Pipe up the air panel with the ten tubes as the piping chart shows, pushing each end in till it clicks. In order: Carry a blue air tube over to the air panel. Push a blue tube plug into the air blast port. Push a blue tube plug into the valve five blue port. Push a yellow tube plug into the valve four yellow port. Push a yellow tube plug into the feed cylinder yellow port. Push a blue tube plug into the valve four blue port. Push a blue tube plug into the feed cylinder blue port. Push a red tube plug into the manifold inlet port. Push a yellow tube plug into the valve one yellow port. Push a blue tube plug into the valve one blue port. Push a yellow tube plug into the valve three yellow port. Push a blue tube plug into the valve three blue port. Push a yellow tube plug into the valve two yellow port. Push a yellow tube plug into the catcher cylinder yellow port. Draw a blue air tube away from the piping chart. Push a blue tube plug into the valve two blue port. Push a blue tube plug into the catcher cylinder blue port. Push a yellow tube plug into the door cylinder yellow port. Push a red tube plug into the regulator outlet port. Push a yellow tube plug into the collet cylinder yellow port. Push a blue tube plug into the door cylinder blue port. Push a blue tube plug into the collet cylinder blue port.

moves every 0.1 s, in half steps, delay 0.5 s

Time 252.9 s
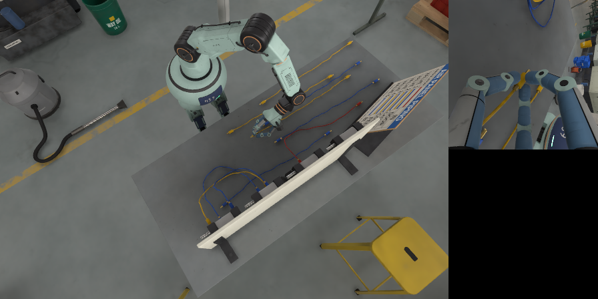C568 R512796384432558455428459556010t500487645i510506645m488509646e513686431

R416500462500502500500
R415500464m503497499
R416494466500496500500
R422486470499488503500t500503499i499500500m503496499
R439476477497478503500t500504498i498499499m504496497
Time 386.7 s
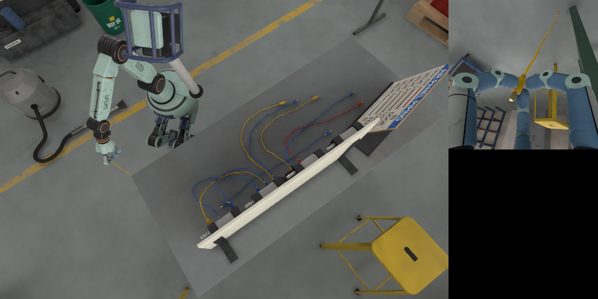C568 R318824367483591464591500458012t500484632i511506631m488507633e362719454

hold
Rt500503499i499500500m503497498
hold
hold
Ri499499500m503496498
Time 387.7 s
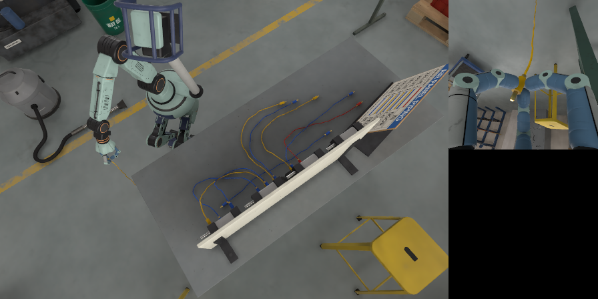C568 R318824367483592464590500457011t500485632i510506631m489507633e362719454

R501486502e501488502
R501478502e501478502
R500470500m503495497e499470503
R500462500e499466504
R500452500e501460508
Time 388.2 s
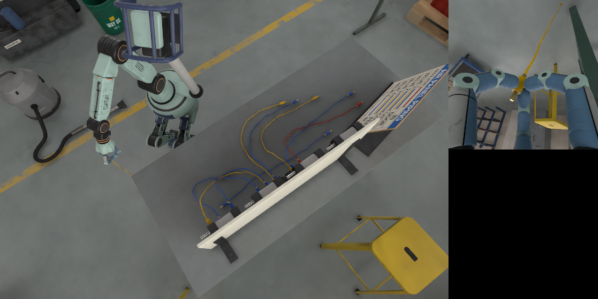C568 R318824367483592464590500457010t500485632i509505630m489507633e362719454

R501446502m504495497e501458510
R500448500e501456508
R500456500e499456503
R500462500e497458499
R500460500e498456501
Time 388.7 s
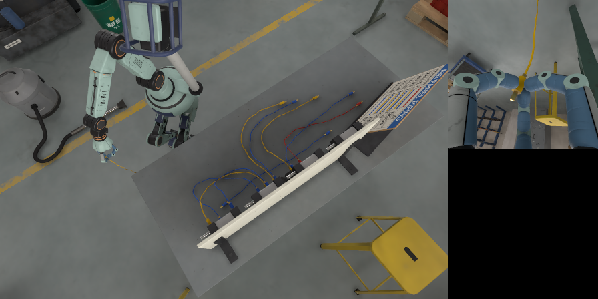C568 R318815368483591464590500457010t500485632i509505630m489507633e362713455

R500458500498500501500e498456501
R499456498e498456501
R501460497e497458499
R502460499e497460499
R500460500e497460499
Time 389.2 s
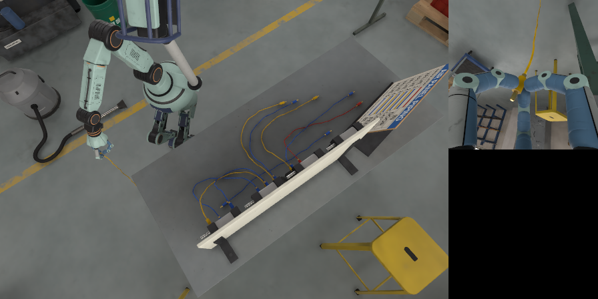C568 R318803368483592464590500457010t500485632i509505630m489507633e362702457

R500460500e497460499
R499460498e497460499
R499460498e497460499
R499460498e499460498
R500456500e500460500
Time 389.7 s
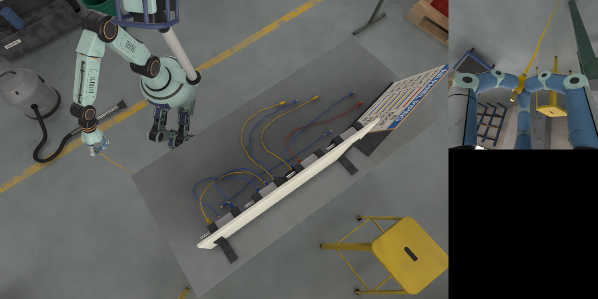C568 R318791367482591463590500457010t500485632i509505630m489507633e361690457

R500458500m503494497e500460500
R499458498e500460500
R499456498e500460500
R500456500e500458500
R500460500e499458498
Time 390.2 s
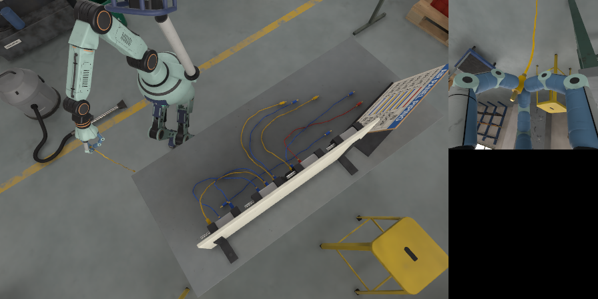C568 R318780367482591463590500457010t500485632i509505630m489507633e361679456

R499456498e499456498
R499460498e499456496
R500456500e499454498
R500458500e499454498
R500458500e499454496
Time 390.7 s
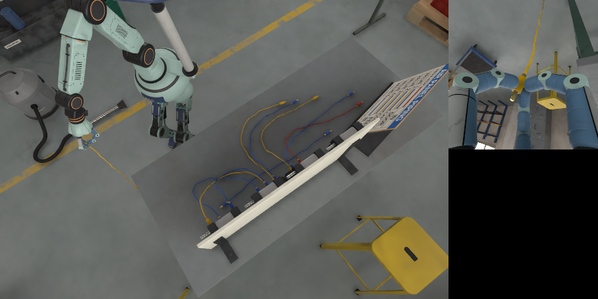C568 R318769367482591463590500457010t500484632i509505630m489507633e361668457

R500460500e496452495
R500468500e495452491
R500478500e493456487
R500484500e495470491
R501496504502500499500e499486496
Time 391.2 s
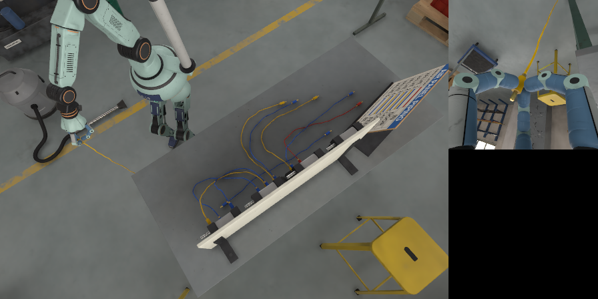C568 R318757367482591463590500457010t500484632i509505630m489507633e361656456

hold
hold
hold
hold
hold
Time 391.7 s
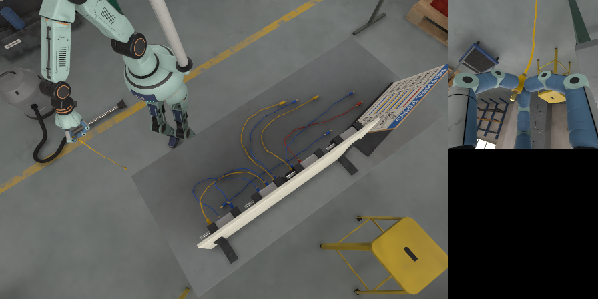C568 R318751366483591463590500457010t500484632i509505630m489507633e360644454

hold
hold
hold
hold
hold
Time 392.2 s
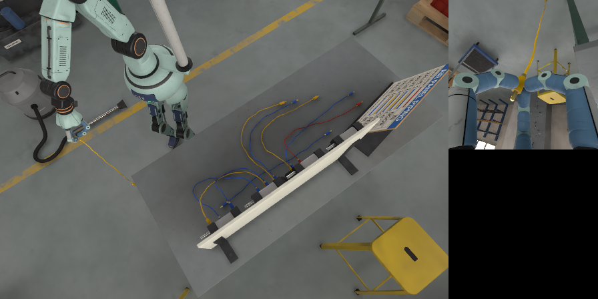C568 R318751367483591463590500457010t500484632i509505630m489507633e360644454

hold
hold
hold
hold
hold
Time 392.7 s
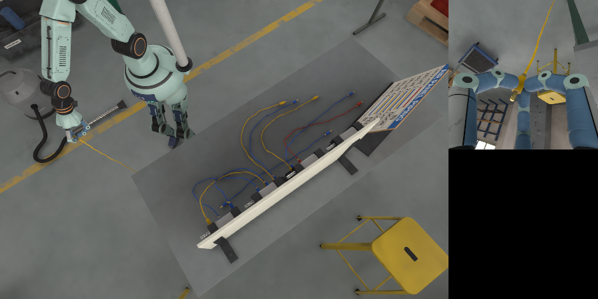C568 R318751367483591463590500457010t500484632i509505630m489507633e360644454

hold
hold
hold
R500500500
hold
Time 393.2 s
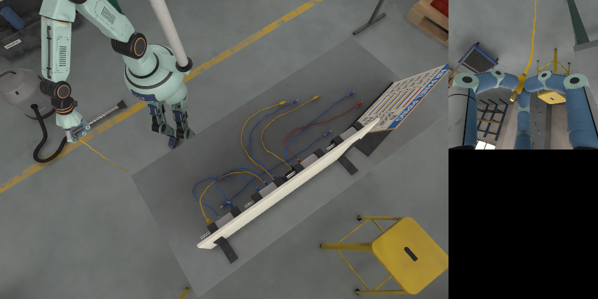C568 R318750367483591463590500457010t500484632i509505630m489507633e360644454

hold
hold
hold
hold
hold
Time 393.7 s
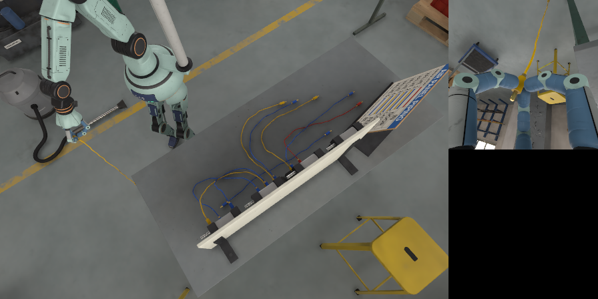C568 R318750367483591463590500457010t500484632i509505630m489507633e360644454

hold
hold
hold
hold
hold
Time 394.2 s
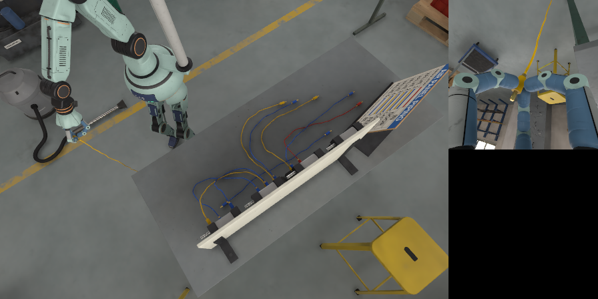C568 R318751367483591463590500457010t500484632i509505630m489507633e360644454

hold
hold
hold
hold
hold
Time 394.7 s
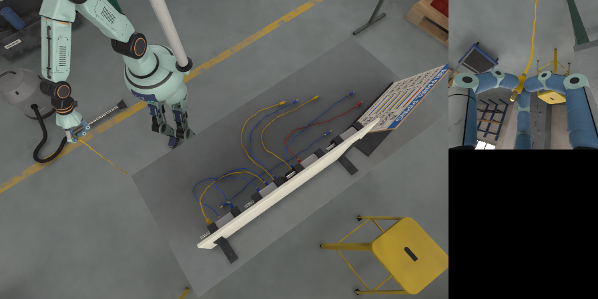C568 R318750367483591463590500457010t500484632i509505630m489507633e360644454

hold
hold
hold
hold
R499470498494498502500
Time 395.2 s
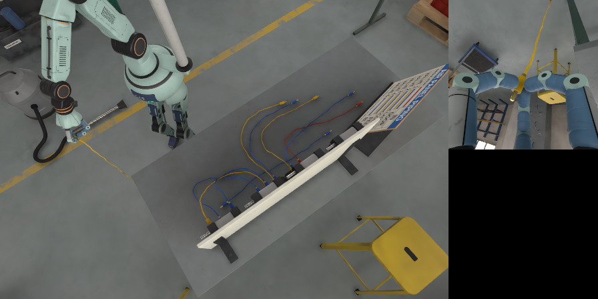C568 R318750367483591463590500457010t500484632i509505630m489507633e360644454

R500438494489498506500
R500414494484498508500
R501402491482498509500
R498394488480500509500
R497392486480500509500
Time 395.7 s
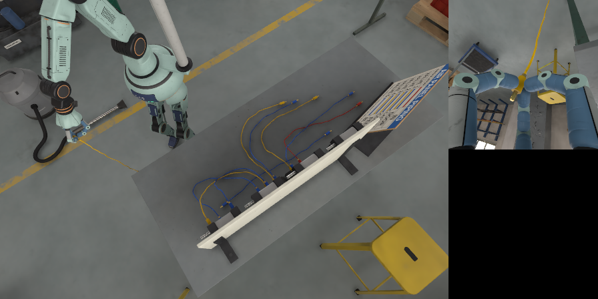C568 R318750367483591463590500457010t500484632i509505630m489507633e360644454

R497392486480498509500
R497394484478498510500
R496396482480500509500
R495394479479500507500
R493396475479498507500
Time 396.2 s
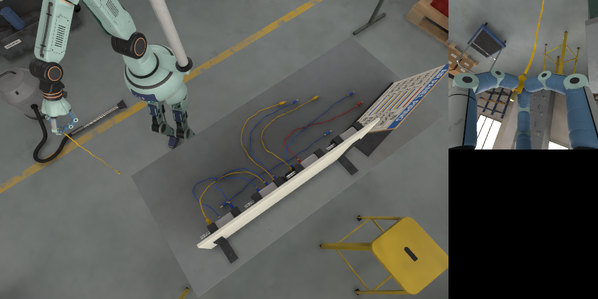C568 R318725364476583449591500458010t500484632i509505630m489507633e366641468

R493398473480498509500
R491400469482500509500
R490400465482500509500
R489402462482498509500
R488402460482498509500
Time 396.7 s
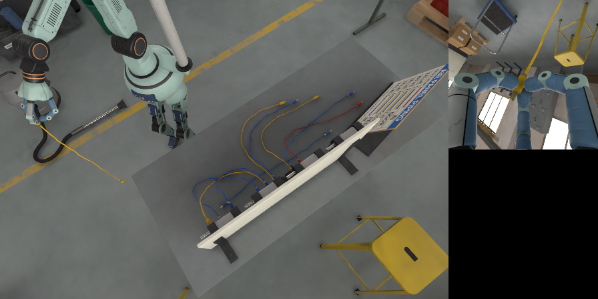C568 R316695359471569434591500459010t500484632i509505630m489507633e370641478

R485402458481500507500
R485404457483500506500
R486406454484498508500
R487414456484498508500
R489426462485500505500
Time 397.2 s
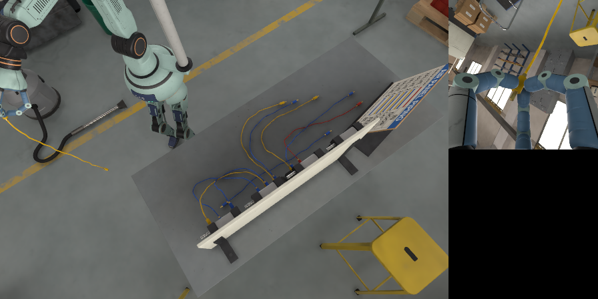C568 R314668350467555423592501461010t500484632i509505630m489507633e370641477

R492442471489500504500
R495468485
R498490494496500501500
hold
R501500502
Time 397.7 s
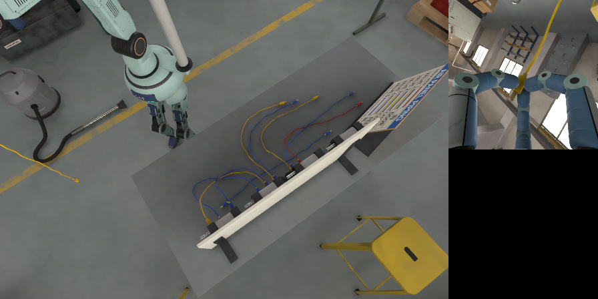C568 R310642338465542416592500461009t500485632i509505630m489507633e366641467

hold
hold
hold
hold
hold
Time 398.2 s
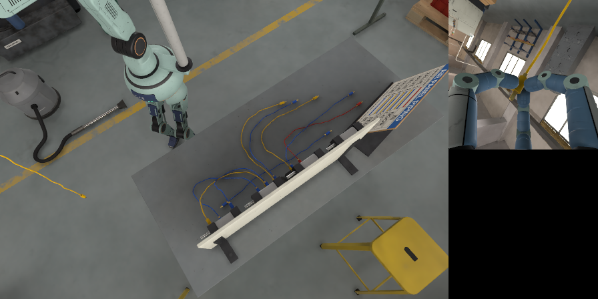C568 R309636335464538415592500461009t500485632i509505630m489507633e364642463

B500500503
B500500512
B500500526
B500500539
B500500551
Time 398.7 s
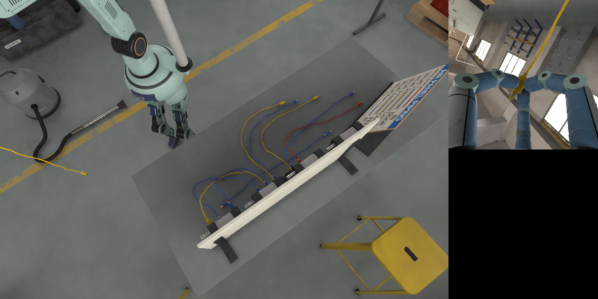C568 R309636335464538415592500461009t500485632i509505630m489507633e364642463

B500500560
B500500568
B500500572
B500500575
B500500575
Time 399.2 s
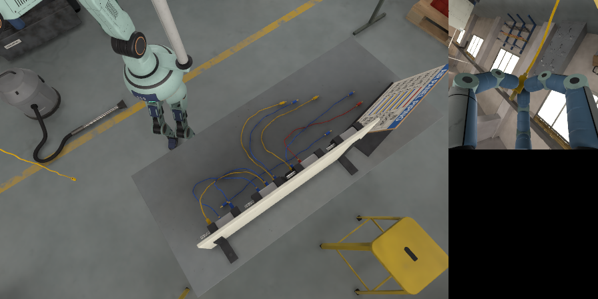C568 R322636331472538412595500469009t500485632i509505630m489507633e365642463

B500500571
B500500567
B500500558
B500500548
B500500536
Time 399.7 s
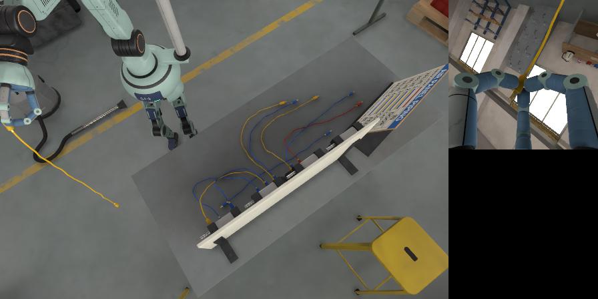C568 R361636323496538407600500495009t500485632i509505630m490507633e368642463

B500500524
B500500511
hold
hold
hold
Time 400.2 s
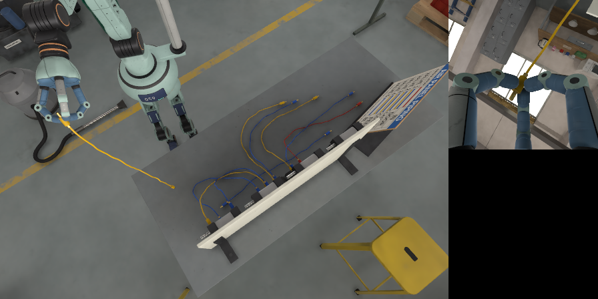C568 R394636325516538409598500517009t500485632i509505630m490507633e371642463

hold
hold
hold
hold
hold
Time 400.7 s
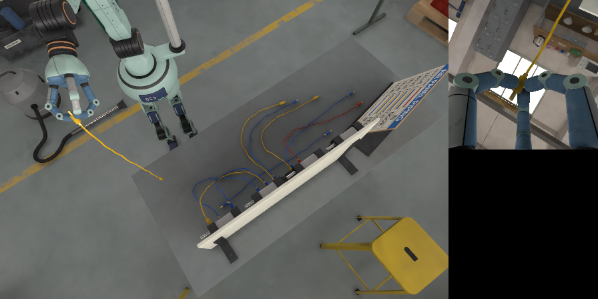C568 R399636326519538409598500521009t500485632i509505630m490507633e371642463

hold
hold
hold
hold
hold
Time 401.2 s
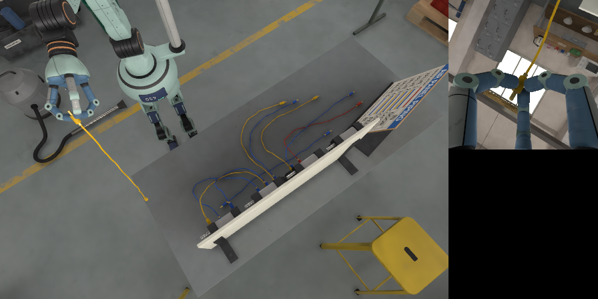C568 R399636326519538409598500521009t500485632i509505630m490507633e371642463

hold
hold
hold
R501500497
R510504480
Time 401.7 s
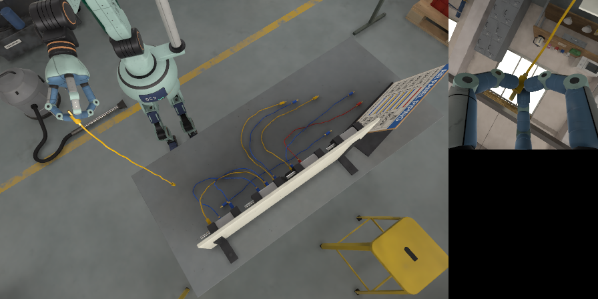C568 R399636326519538409598500521009t500485632i509505630m490507633e371642463

R519510457
R528516435497498499500
R536518422
R539520412497498499500
R538520410496498499500
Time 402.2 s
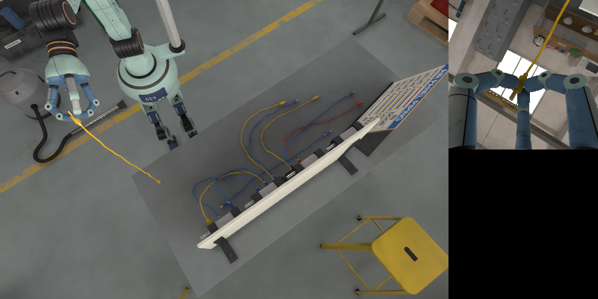C568 R399636326519537409598500521009t500485632i509505630m490507633e371642463

R536518415496498499500
R533516425496498499500
R527512439
R520510459497498499500
R505518496500498500500
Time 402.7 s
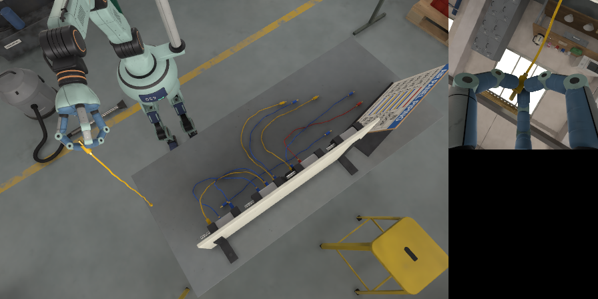C568 R408641306520537409598500522009t500485632i509505630m490507633e376647445

R494530530503500501500
R485542560507500502500
R487554577509498501500
R493556589511496502500
R500550596514494504500
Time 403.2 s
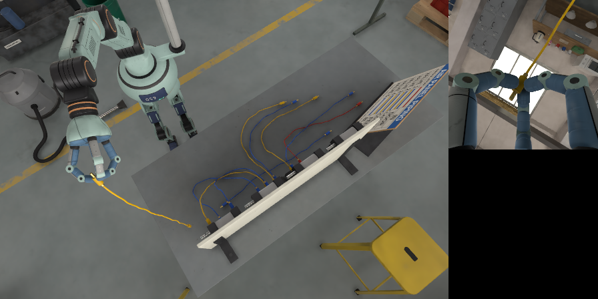C568 R415645290522535409597500524009t500485632i509505630m490507633e382658424

R509548599514492504500
R517550598515490505500
R525552595517488505500
R531556589517488505500
R537560582517488507500
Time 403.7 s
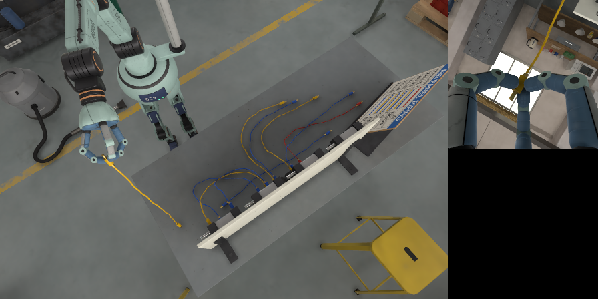C568 R412658309523541412597500525009t500485632i509505630m490507633e377647444

R544564578517488507500
R549566574517488507500
R552568569517488507500
R555570565517486507500
R560572562517486507500
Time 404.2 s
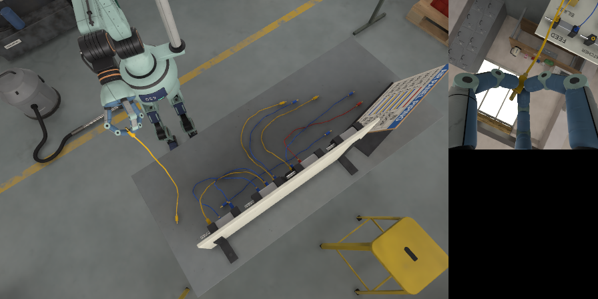C568 R418672334529553420594500534009t500485632i509505630m490507633e372641464

R561572559515486507500
R565574558516486509500
R565574553516488509500
R566576549515490507500
R567576544515492507500
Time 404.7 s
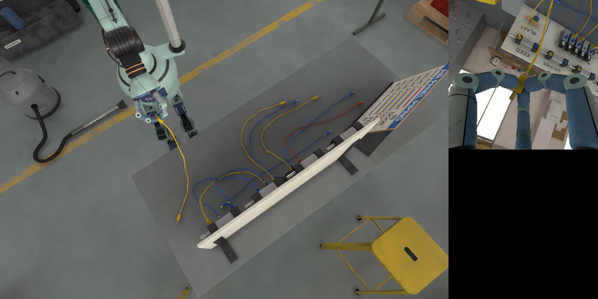C568 R432691354533565432590500545009t500485632i509505630m490507633e369641471

R568578542515494507500
R568578537516496509500
R570580535516500509500
R568584529516504509500
R567588527516506509500
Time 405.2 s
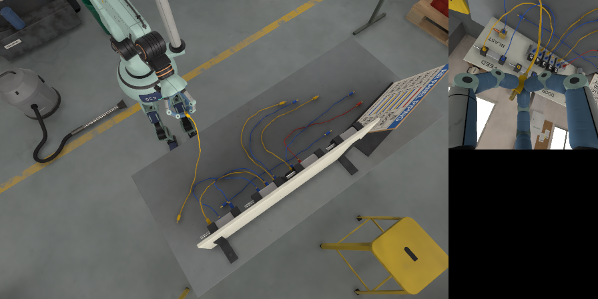C568 R450712368534577445585501553009t500485632i509505630m490507633e373641466

R564590520519508510500
R560592513519510510500
R554598504520512510500
R548600498520514510500
R540602486520514510500
